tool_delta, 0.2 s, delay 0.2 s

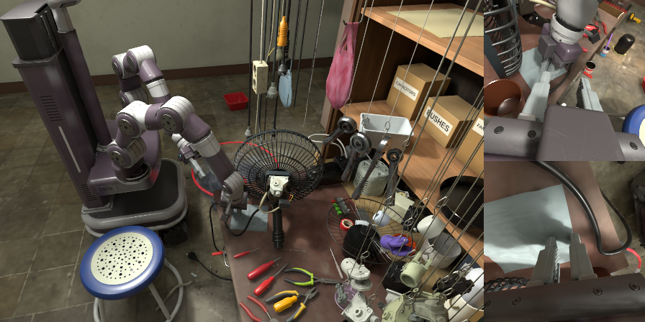R -21 892 774, 4 96 29, -99 0 15, 19. L -124 749 837, 59 45 -67, -75 0 -66, 40. Camera 915, 0 64 77, 100 0 0

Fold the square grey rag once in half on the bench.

R503500508 L500500500500500500500
